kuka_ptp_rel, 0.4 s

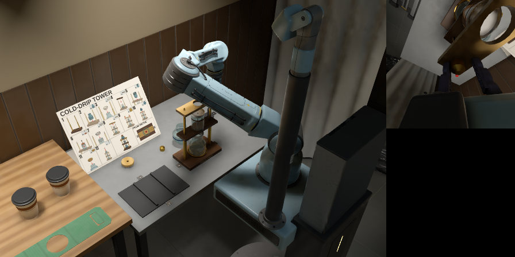R joints -39 62 -85 116 41 88 120, 492 -91 306, 0 0 -100, 61 79 0, 38. Torso joints 577. Base. Camera -513 946 1285, 57 -52 -63, -67 -74 0

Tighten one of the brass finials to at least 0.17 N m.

PTP_REL {A1 0.33, A2 -1.98, A3 -1.24, A4 -1.40, A5 -3.14, A6 1.18, A7 0.57}
